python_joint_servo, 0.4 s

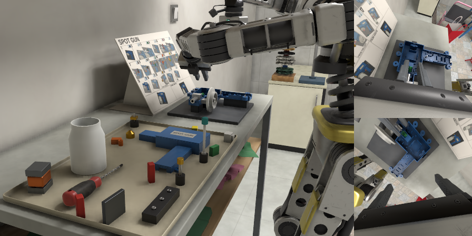R joints 108 78 -95 126 101 -98 4, 329 -309 221, 0 0 -100, 71 -71 0, 110. L joints 77 0 -88 70 -74 51 138, 426 -203 130, -15 -69 -71, -98 20 1, 22. Torso joints 467. Base. Camera 261 1069 391, 19 -93 -31, -98 -20 1
right.servo_j([1.892, 1.365, -1.655, 2.203, 1.759, -1.718, 0.066])
right.gripper.move(0.110)
left.servo_j([1.343, 0.006, -1.529, 1.229, -1.299, 0.894, 2.408])
left.gripper.move(0.022)
torso.move(0.467)
base.move(0.000, 0.000, 0.000)

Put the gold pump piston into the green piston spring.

right.servo_j([1.892, 1.368, -1.655, 2.204, 1.759, -1.717, 0.064])
left.servo_j([1.343, 0.004, -1.530, 1.227, -1.300, 0.893, 2.408])
base.move(0.000, 0.000, -0.041)
